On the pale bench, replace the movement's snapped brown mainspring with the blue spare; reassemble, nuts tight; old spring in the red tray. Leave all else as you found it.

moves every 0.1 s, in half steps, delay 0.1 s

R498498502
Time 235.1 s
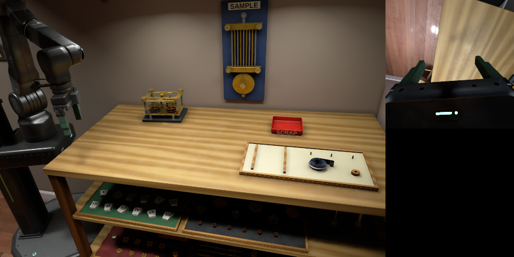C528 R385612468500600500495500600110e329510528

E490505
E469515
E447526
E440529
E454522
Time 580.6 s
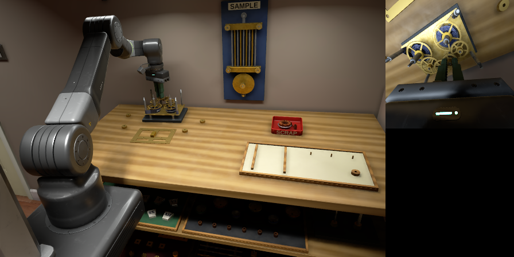C528 R449628566500600500420500560010e424538482

R500472497
R500484497
hold
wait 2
R501500499
R503504500
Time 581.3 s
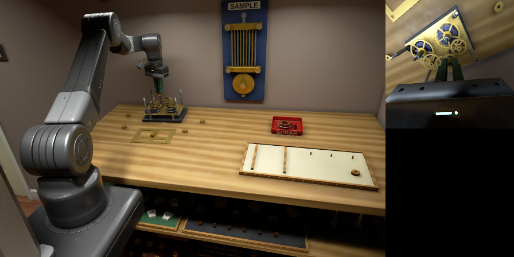C528 R449624566500600500420500560010e424536482

R501508501
R501510501
R501510501
R503510500
R503510500
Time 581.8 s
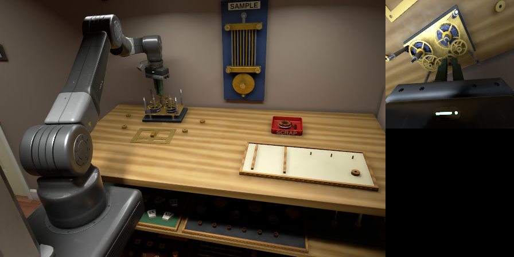C528 R449627566500600499420500560010e424538483

R503510500
R503510500
R503512500
R503512500
R501510501
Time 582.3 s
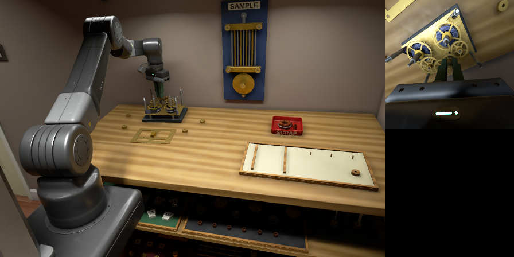C528 R449630566500600500420500560010e424539483

R501498499500500500500
hold
hold
hold
hold
hold
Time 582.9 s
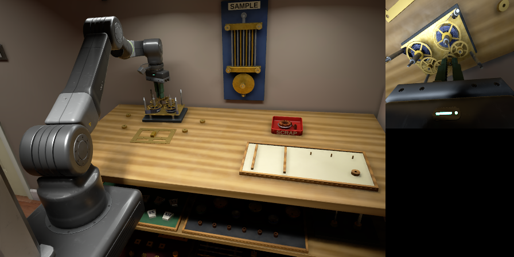C528 R449630566500600499420500560010e424539483

R503500500
R503502500501500499500
R503506500
R501510501
hold
R501500499
hold
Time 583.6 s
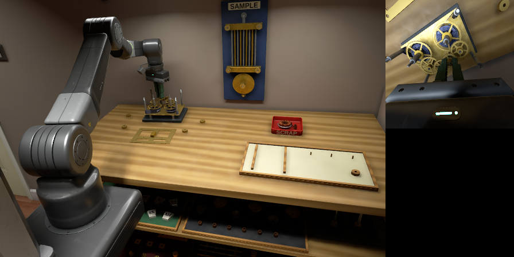C528 R449630566500600500420500560010e424540483

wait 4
R503500500
R503502500
R503506500
R501508501
R501512501
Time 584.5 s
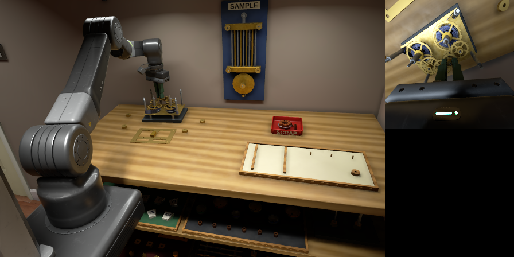C528 R449630566500600500420500560010e424540483

hold
hold
R501500501
hold
hold
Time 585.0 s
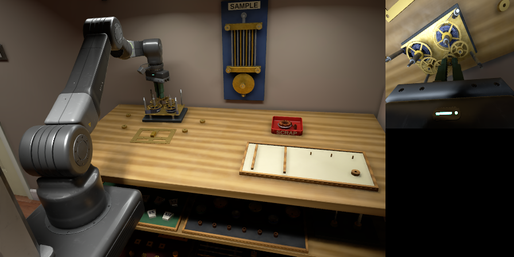C528 R449630566500600499420500560010e424540483

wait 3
R503488500
R503478500
R503466500
R503464500
R501472501
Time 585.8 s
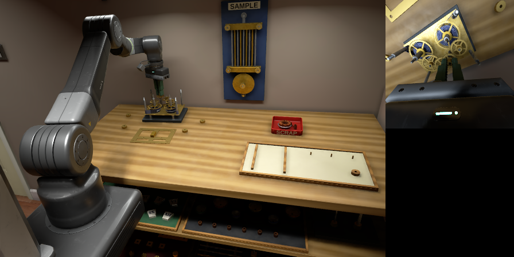C528 R449625566500600499420500560010e424537482

R501482501
hold
hold
hold
R499500496
R497504494
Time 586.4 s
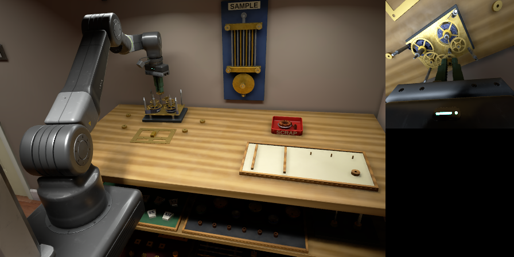C528 R450623567500600500420500560010e424537482

R497506494
R499508496
R500510497
R500510497
R500508497
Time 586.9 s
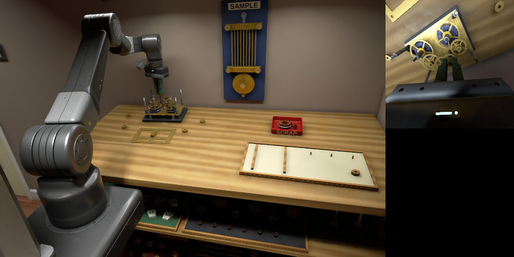C528 R449625566500600500420500560010e424537482

R500508497
R500508497
R500508497
R500508497
R500510497
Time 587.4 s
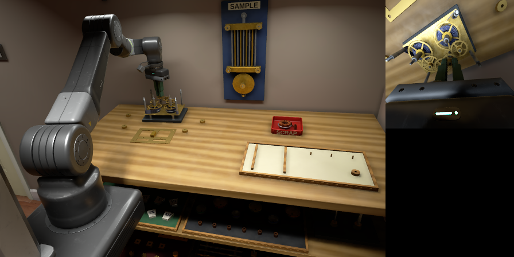C528 R449628566500600500420500560010e424538482

R500508497
R499508499
R499508499
R500510497
R500512497
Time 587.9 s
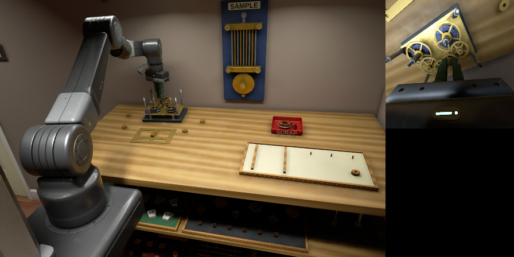C528 R449630566500600500420500560010e424539483

R500498497
hold
hold
hold
hold
hold
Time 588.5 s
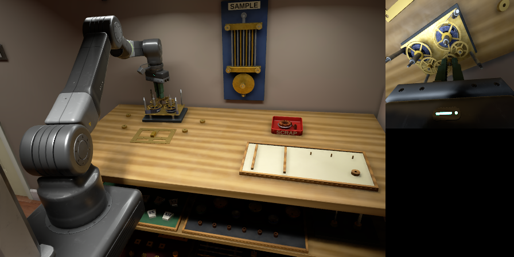C528 R449630566500600500420500560010e424539483

R500498497500500500510
hold
hold
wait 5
R500490497500500500506
R500478497
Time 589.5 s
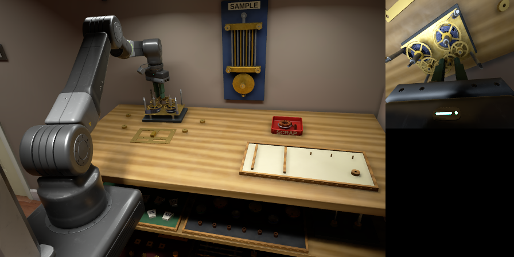C528 R449629566500600500420500560020e424538483

R499458499
R499444496
R499448476
R498462452500496500500
R494474425500488500500
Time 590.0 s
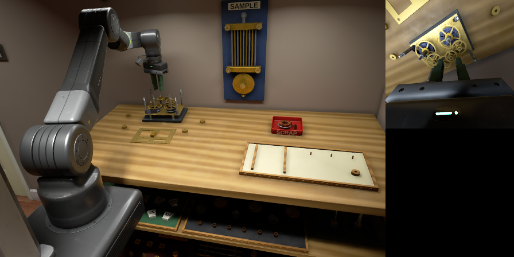C528 R449618562500600500419500559026e423529477

R491486402500482500500
R488498385500476500500
R490512378500472500500
R488528380499468501500
R490544387499468501500
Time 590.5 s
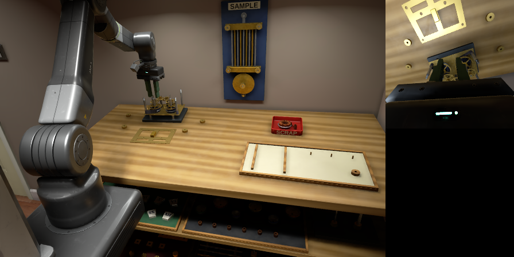C528 R446619532500600501408500538026e422508460

R491560402499472499500
R492572421499476499500
R493576445499484501500
R497570466499492501500
R500552483
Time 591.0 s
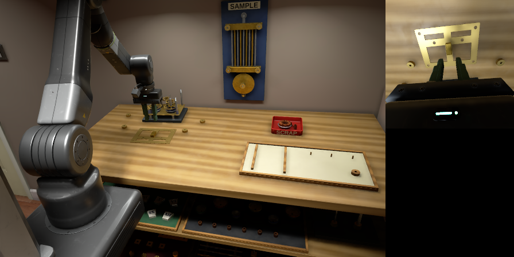C528 R444638514500600500402500520026e422507460

R500536492
R499520496
R499510499
hold
hold
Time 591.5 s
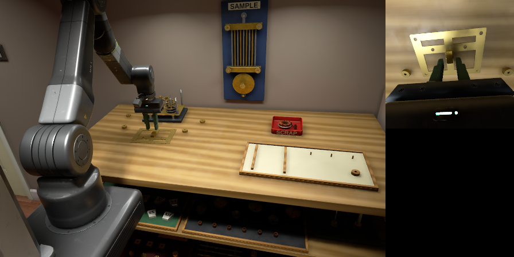C528 R444644513500600500402500520026e422510463

hold
R500508497
R501520499
R501528499
R500530497
R499520499
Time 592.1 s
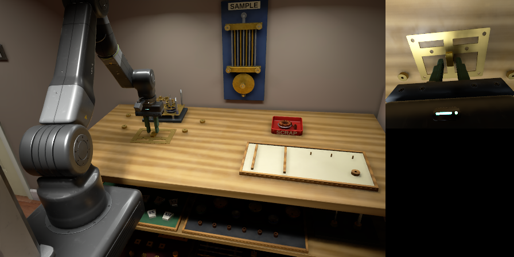C528 R444649513500600500402500520026e423514466

R499510499
hold
hold
hold
R501500499501500499474
hold
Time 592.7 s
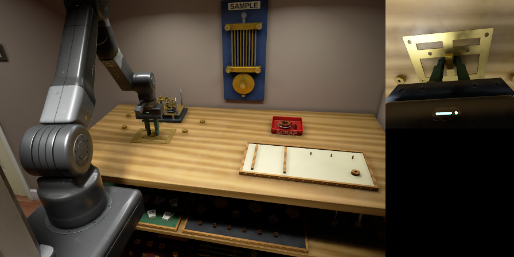C528 R444651514500600500402500520026e423515467

hold
hold
R500498497
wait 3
R500488497
R500476497
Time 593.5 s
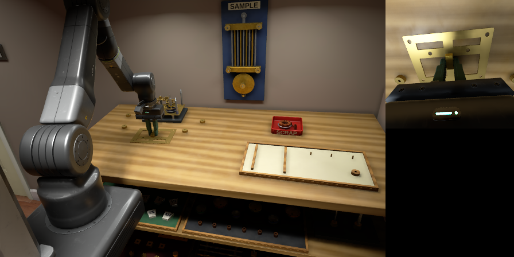C528 R444651513500600500402500520016e422514466

R500456500
R500434500
R500410506
R503394511
R505386523
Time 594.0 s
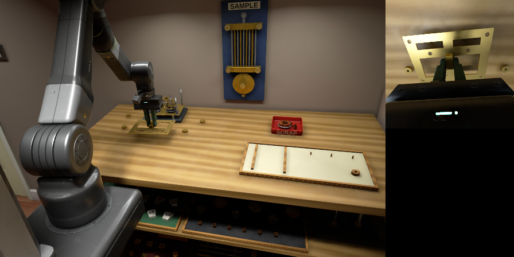C528 R444634514500600500402500520016e421504456

R507384533
R508386543
R511390551
R512398564
R515408575
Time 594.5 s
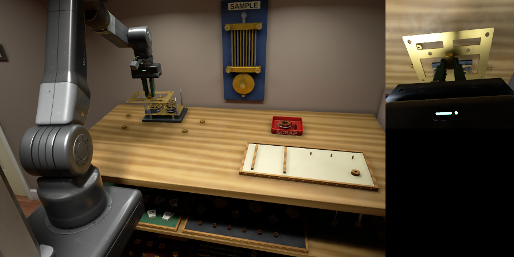C528 R447605526500600500402500520016e421499450

R516428582
R516448582
R515476578
R515502572
R514532562
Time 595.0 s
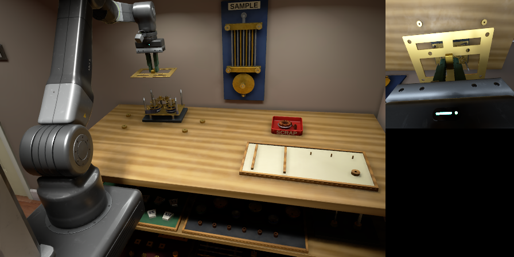C528 R451591547500600500402500520016e424511463

R512554552
R508574540
R505584526
R503578514
R501562504
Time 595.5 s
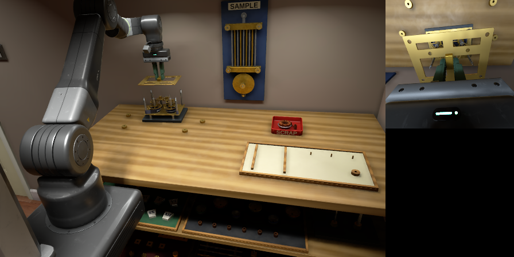C528 R453610559500600500402500520016e425525475

R500542500
R500524497
R500512497
R500506497
hold
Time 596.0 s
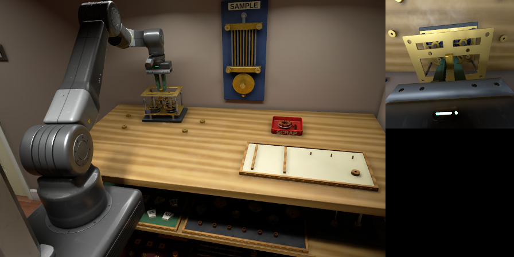C528 R453619560500600500402500520016e426528477

hold
hold
R500498497
R500502497
R500506497
R501506499
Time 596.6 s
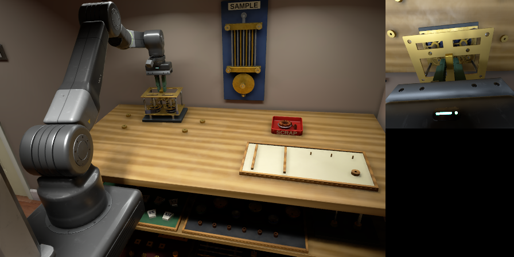C528 R453620560500600500402500520016e426529477

R501506499
R500506497
R499506499
R499506499
R500506497
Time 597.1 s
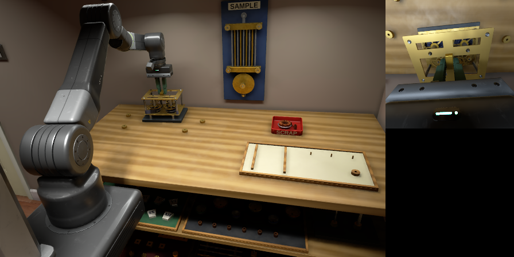C528 R453623560500600500402500520016e426530478

R500506497
R500506497
R500506497
R500504497
hold
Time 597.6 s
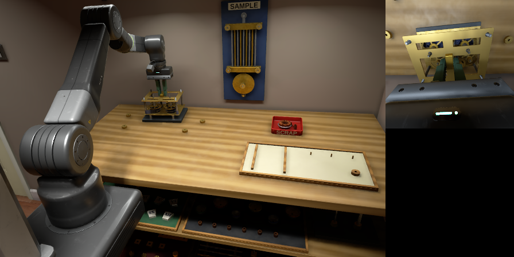C528 R453625560500600500402500520016e426531478

hold
R500496497
hold
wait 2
R500498497500500500518
hold
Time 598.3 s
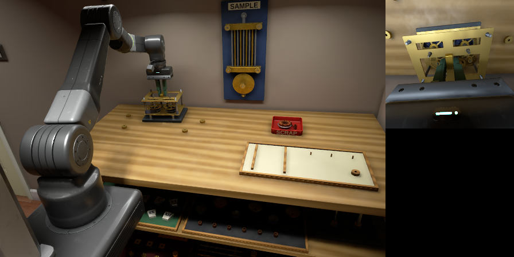C528 R453625560500600500402500520016e426531478

hold
hold
R500500500
hold
hold
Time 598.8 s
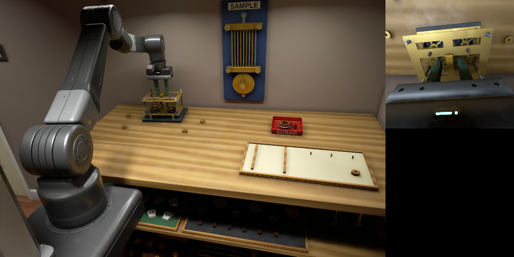C528 R454625560500600500402500520034e426531478

hold
R500490497
R500482494
R506470486
R514462472
R530462445
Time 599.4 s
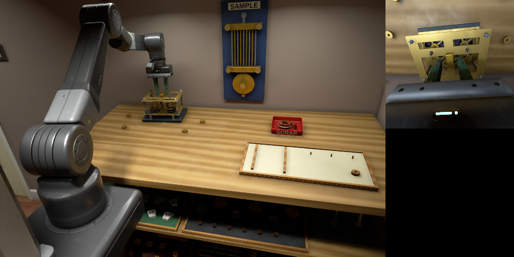C528 R454621558500600500402500520034e426526475

R545472420
R555486401
R559504392
R558526393
R553544400
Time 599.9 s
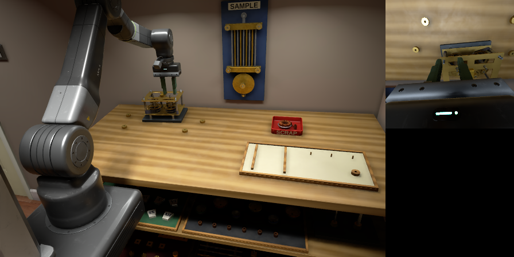C528 R467617535500600501402500520034e433511461

R545564417
R535576435
R523582455
R513576473
R506560486
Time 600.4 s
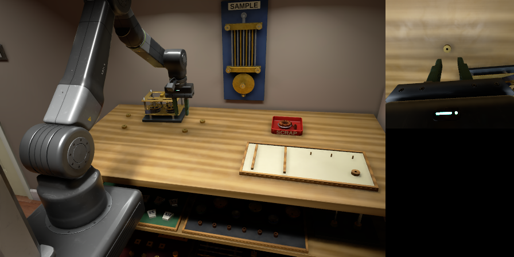C528 R477636517500600500402500520034e441514462

R500540494
R499520499
R499510499
hold
hold
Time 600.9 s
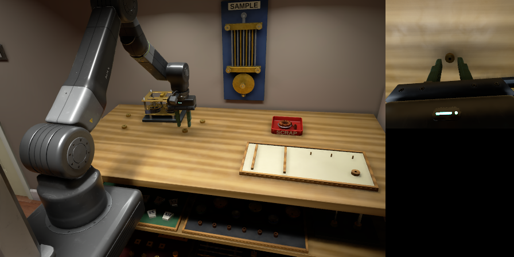C528 R478645516500600500402500520034e442518465

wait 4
R497498500
hold
hold
hold
R500508497
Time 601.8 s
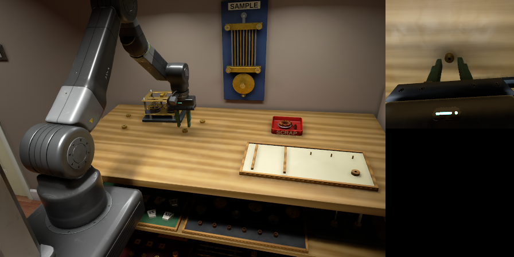C528 R478645517500600500402500520034e442517465

R500518497
R500526497
R499526499
R499518499
R500508500
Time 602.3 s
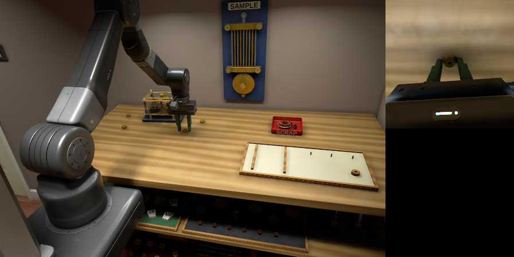C528 R478651516500600500402500520034e443521467

hold
R499500499
hold
hold
R500498497500500500466
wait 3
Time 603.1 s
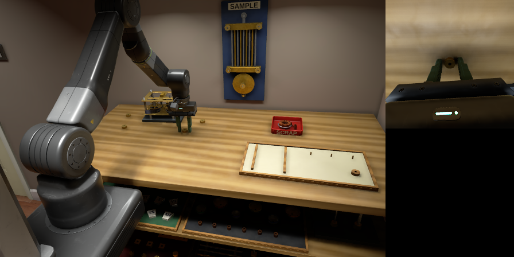C528 R478651516500600500402500520023e443521468

hold
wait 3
R499490499
R499478499500498500500
R499456499500490500500
R499438501500476500500
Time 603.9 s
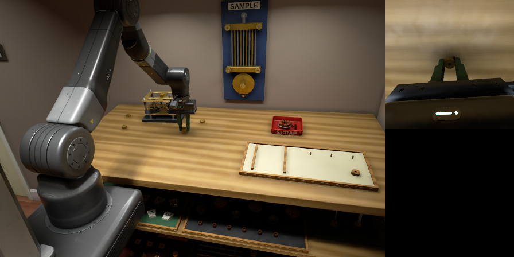C528 R478646516500600500402500517022e442518466

R497434503500448500500
R497438506500418500500
R496446510500404500500
R496454510500400500500
R494458511500398500500
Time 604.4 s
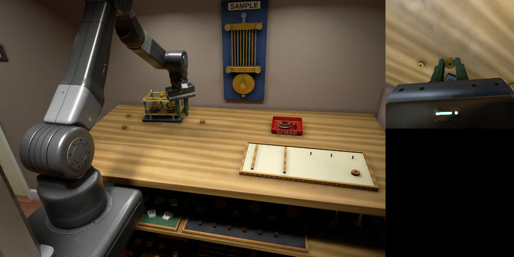C528 R477631519500600500415500448022e439511460

R494458514500398500500
R493460518500400500500
R491462523500400500500
R491466525500400500500
R490470530500398500500
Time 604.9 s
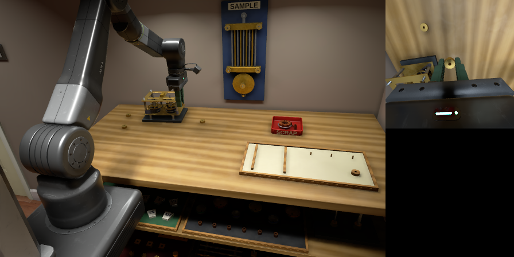C528 R475621524500600500491500400022e437509458

R488474531500398500500
R487478535500400500500
R487484541500400500500
R484490547501402501500
R483500551501424501500
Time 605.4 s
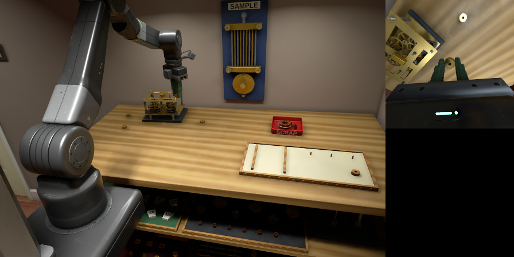C528 R472616535500600499575500434022e435513463

R483508551501450499500
R488514537501474499500
R493514521
R497510506
R499506501
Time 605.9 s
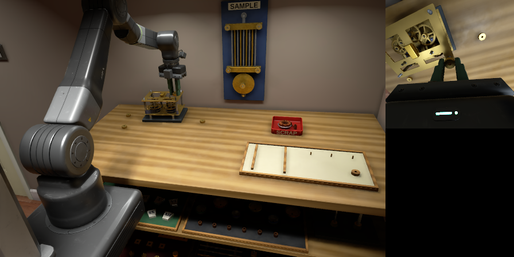C528 R469619544500600500588500453022e434519468

R499504499500500500500
hold
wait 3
R500498497
R500502497
R500506497
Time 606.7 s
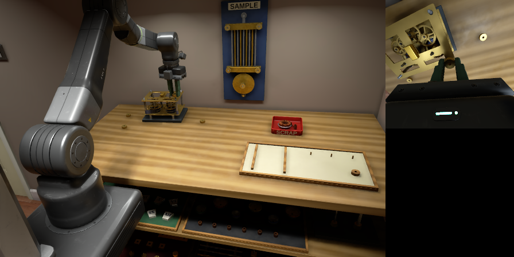C528 R469620544500600500588500453022e434519469

R500510497
R500508497
R499508499
R499508499
R499508499
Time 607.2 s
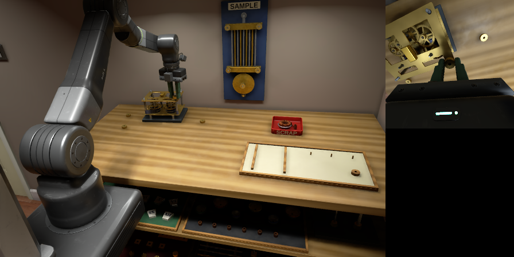C528 R469623544500600500588500453022e434521470

R499508499
hold
R499498499
hold
hold
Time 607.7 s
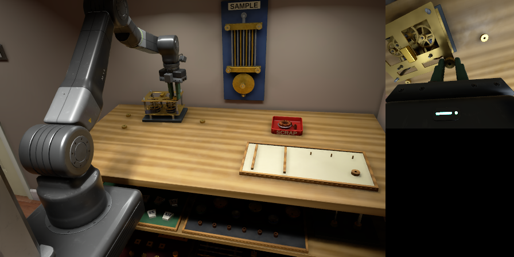C528 R469623544500600500588500453022e434521470

hold
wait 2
R499498499500548500500
R499500499500598500500
R499500499500618500500
R499500499500620500500
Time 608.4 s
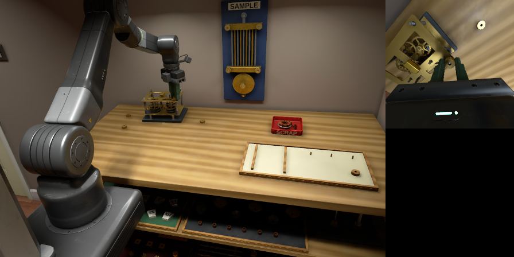C528 R469623544500600500549500413022e434521470

R499500499500620500500
R499500499500620500500
R499500499500620500500
R499500499500622500500
R499500499500622500500
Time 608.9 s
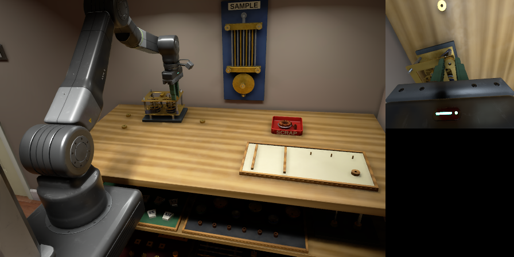C528 R469623544500600500443500418022e434521470

R499500499500620500500
R499500499500620500500
R499500499500620500500
R499500499500620500500
R499500499500620500500
